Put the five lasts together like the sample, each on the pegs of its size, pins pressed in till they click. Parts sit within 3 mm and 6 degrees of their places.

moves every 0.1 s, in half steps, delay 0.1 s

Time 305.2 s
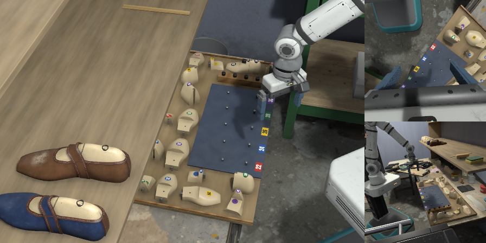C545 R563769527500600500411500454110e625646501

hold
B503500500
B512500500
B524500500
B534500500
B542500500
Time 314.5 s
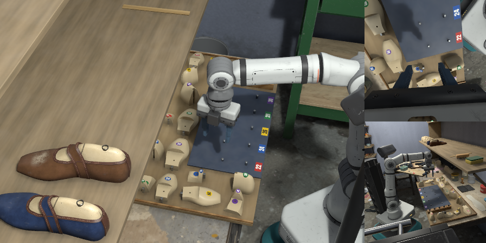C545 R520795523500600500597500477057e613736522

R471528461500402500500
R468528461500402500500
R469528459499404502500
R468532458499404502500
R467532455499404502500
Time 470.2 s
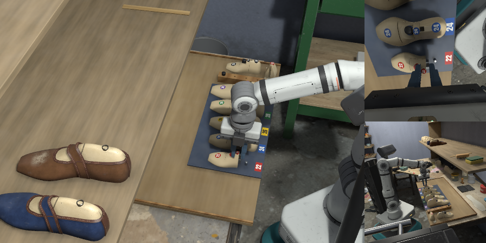C545 R538814526501600501597500477017e629734522

hold
hold
hold
R502488501
R503468505
R509450524
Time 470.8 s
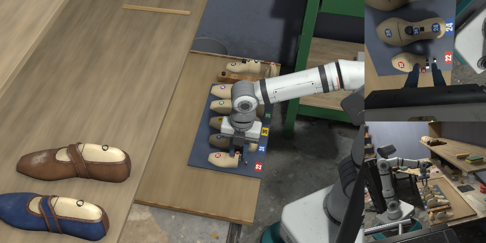C545 R539811526501600501597500477027e629734522

R516438549
R524444572500502500519
R531462589
R536482598500504500500
R538492602500504500500
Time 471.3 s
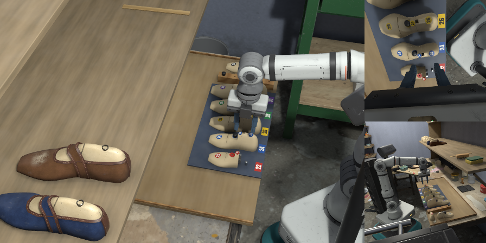C545 R545800545501600501597500475047e635734522

R536498604500504500500
R536502604501504498500
R536506604503504500500
R535508603503504500500
R536510601500506500500
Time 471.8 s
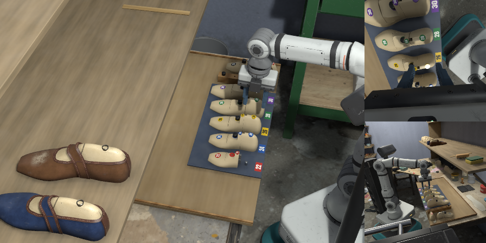C545 R555800572500600501596500472046e633734522

R535512603
R536514604500504500500
R536516604503504500500
R535518603503504500500
R535518603501504498500
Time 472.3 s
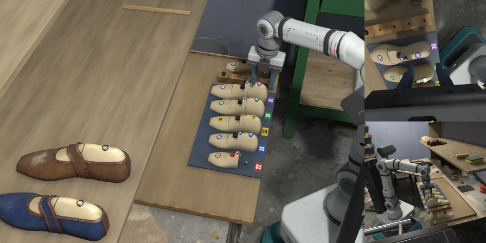C545 R565803599500600500595500468046e626734530

R535520603500504500500
R536520601500504500500
R534520594
R530518585501502498500
R523514568
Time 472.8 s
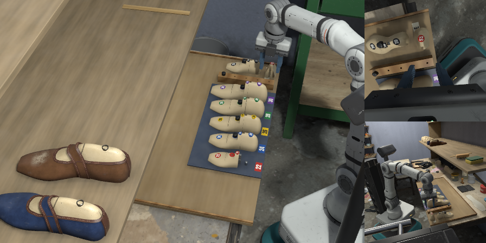C545 R574808624501600499594499465046e620737545

R516510549
R510506528
hold
hold
hold
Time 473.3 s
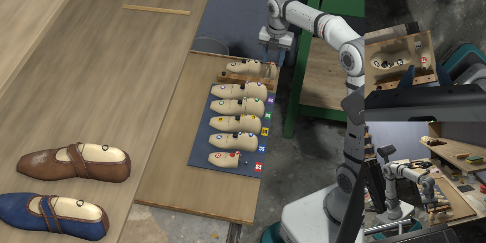C545 R576810631501600500594499465046e619739549

hold
R500520500
R500542500500502500500
R500552500
R500548500
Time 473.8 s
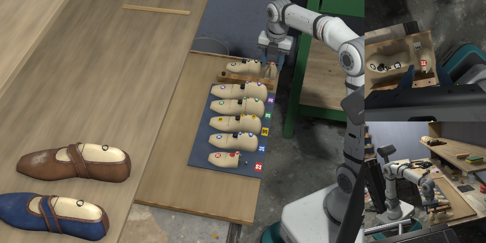C545 R576817631501600500593499464046e618739550

R500538500
R500524500
R504510498
R505504497
R508500497
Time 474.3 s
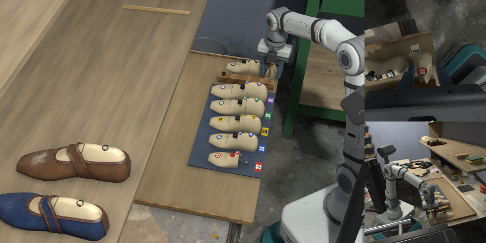C545 R576823631501600500593499464046e618739551

R508500497
hold
hold
R496498502
R493498502
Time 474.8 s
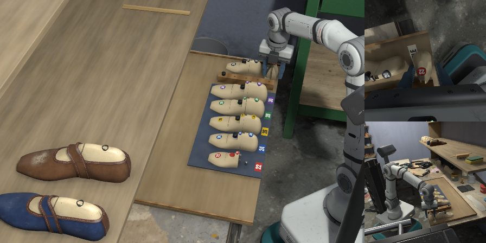C545 R577822630501600500593499464046e618739551

hold
R499500502
hold
hold
R500482500
R502464501
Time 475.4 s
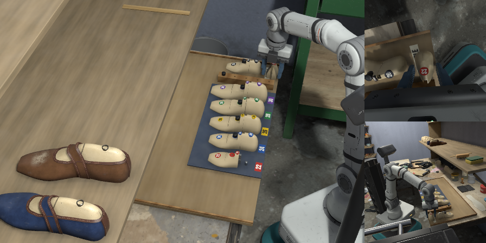C545 R577821631501600500593499464046e618739551

R502448504500498500500
R502446510
R504458511500498500500
R504474511
R502488507
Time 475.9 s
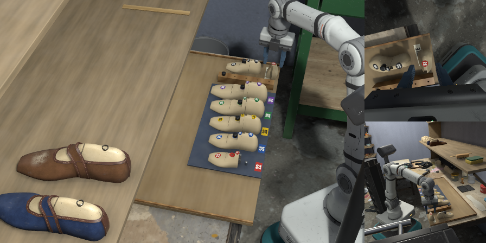C545 R577810633501600500594499465046e619739550

hold
hold
hold
R500522500
R500542500
R500554500
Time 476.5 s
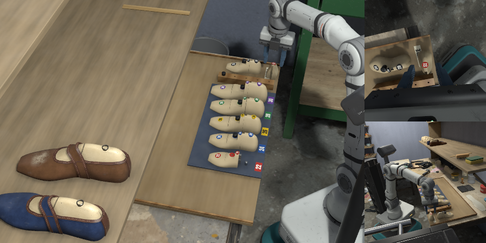C545 R577814633501600500594499465046e618739551

R501550498
R500542500
R500530500
R500518500
R500508500
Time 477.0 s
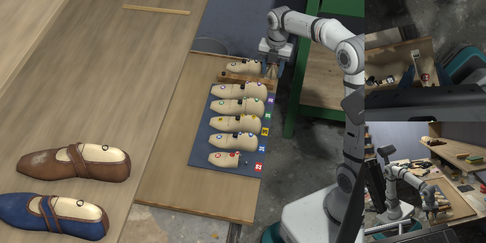C545 R577824633501600500594499465046e618740553

R500504500
hold
hold
R500498500500500500460
R500498500500500500460
R500500500500500500460
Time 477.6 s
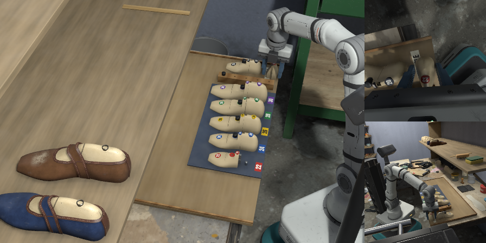C545 R577824633501600500594499465042e617740553

R500500500500500500460
R500500500500500500490
R500500500500500500490
R500500500502500501490
hold
hold
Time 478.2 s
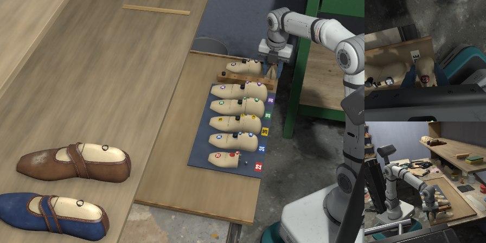C545 R577824633500600501594500465037e618740553

hold
hold
R498480496
R495456488500502500500
R489438464500508500500
R482436439500516500500
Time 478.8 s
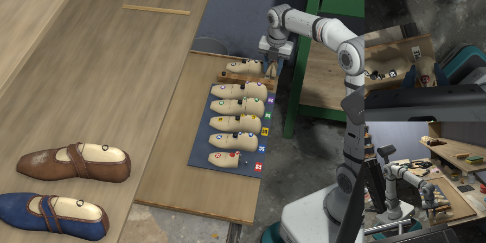C545 R576817630500600501593500463037e619739549

R476442418500524500500
R473452410500528500500
R473462404497534500500
R471464403499538502500
R471468403499542502500
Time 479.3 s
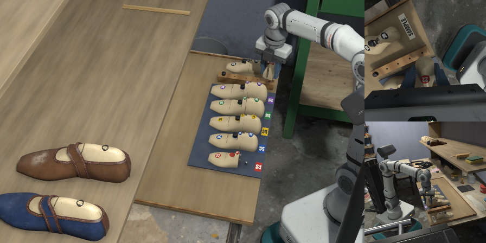C545 R569805607500600501579500439037e625735532

R471470403497544500500
R470474404497546500500
R470478404498546499500
R470482401500548500500
R470486401499548502500
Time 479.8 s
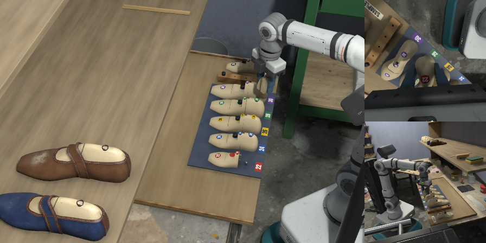C545 R562798581501600501548501412037e634734522

R471490400499548502500
R471496400497546500500
R469500399497546500500
R468504400497544500500
R468506400497540500500
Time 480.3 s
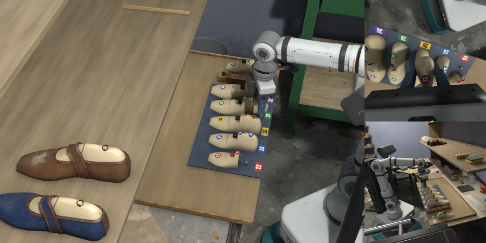C545 R554797555500600501508501400037e640734519

R468510397497538500500
R468518397499534502500
R468526403499528502500
R475538419497520500500
R482546439498514499500
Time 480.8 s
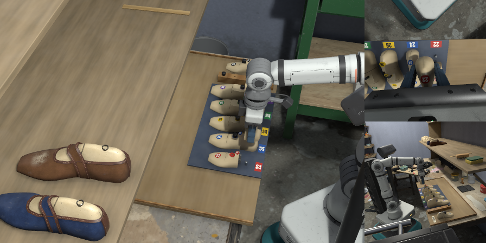C545 R546803530500600501481501402037e639734522

R488544463500508500500
R493536483
R498520496
hold
hold
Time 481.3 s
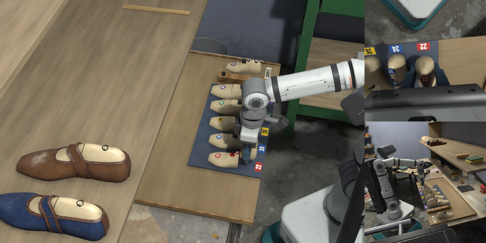C545 R545810525500600501477501403037e636734522

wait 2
R500502500
R500508500
R500512500
R500512500
R500508500
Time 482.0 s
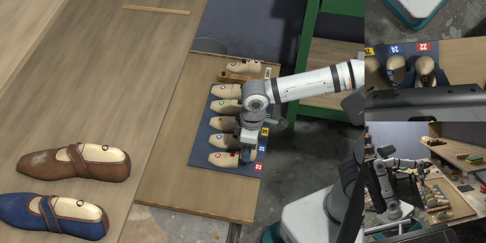C545 R545812525500600501477501403037e636734522

hold
hold
hold
R500514500
R500528503
R497530503
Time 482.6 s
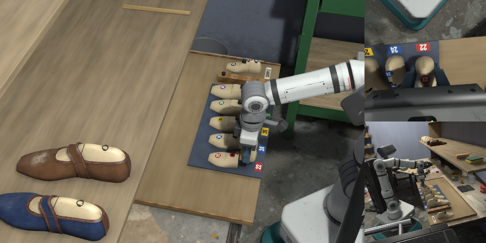C545 R545815525500600501477501403037e635734522

R496520502
R497514500
R499510502
hold
hold
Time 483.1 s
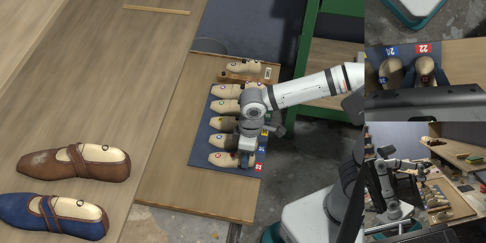C545 R544819525500600501477501403037e633734522

hold
R500506500
R500514500499500502500
R499514502
R500510500
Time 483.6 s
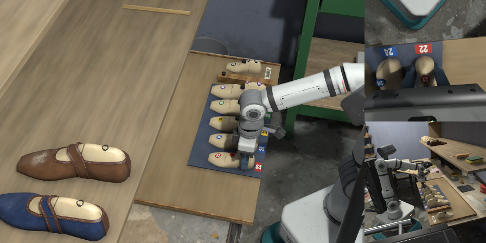C545 R544822526499600500477500403037e633734522

R498506499
R500504500500500500510
hold
hold
hold
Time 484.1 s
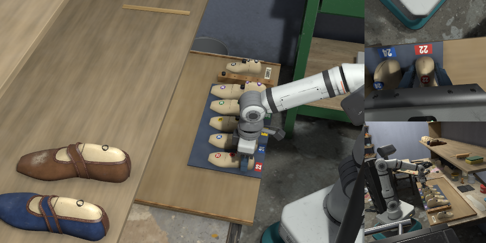C545 R544823526499600500477500403047e632734522

R500496500
R500478500
R500454500
R499426504
R497410513
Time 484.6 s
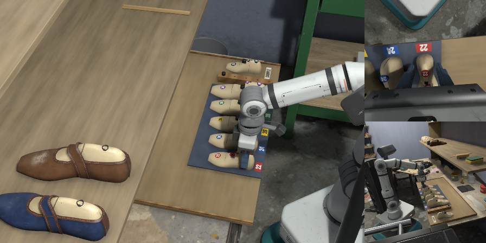C545 R544814526499600500477500403047e635734522

R496416541
R493438571500500500476
R489470594
R487494606
R487510609501500498500
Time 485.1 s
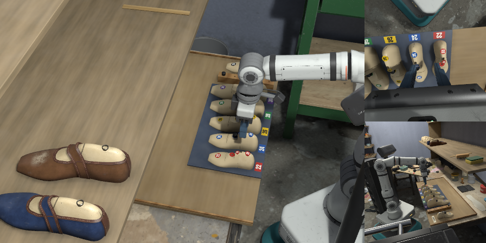C545 R542801544499600499477499403031e632734522

R489514610
R487518609
R487518609
R487518609
R486518610
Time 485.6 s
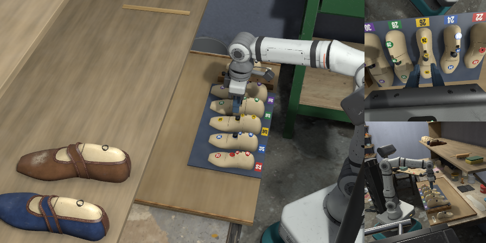C545 R539804573500600499478499403023e620735529

R487518609
R487518609
R487518609
R487518609
R488518607
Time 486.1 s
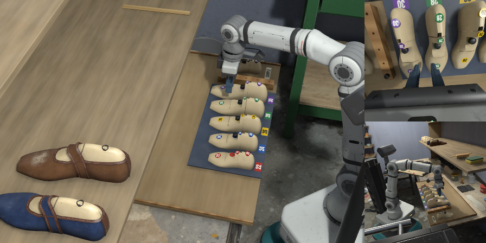C545 R535809601500600499478499403023e607739543

R487516606
R488514596
R490512581
R494510558
R496506541
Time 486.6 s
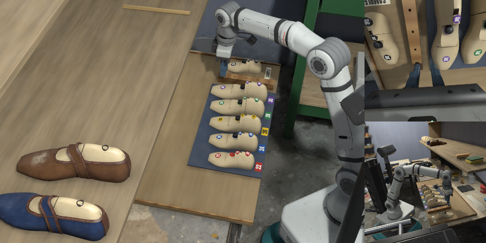C545 R533813624500600499477499403023e598747558

R498502520501500498500
hold
hold
hold
hold
R500506500
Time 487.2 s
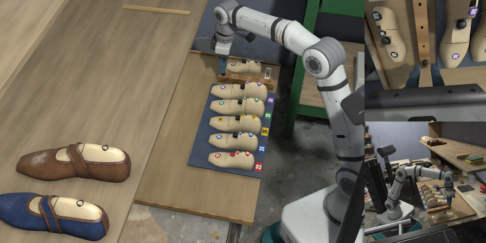C545 R532813627501600500477500403023e597748560

R500514500
R500520500
R500522500
R500518500
R500510500
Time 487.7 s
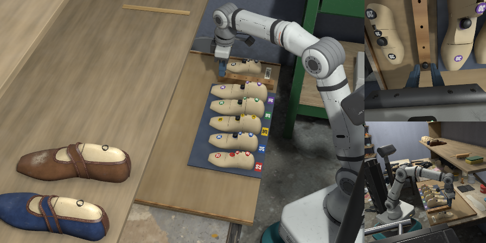C545 R532817627501600500477500403023e596749560

R500504500
hold
R500500500502500501477
hold
R501498498500500500500
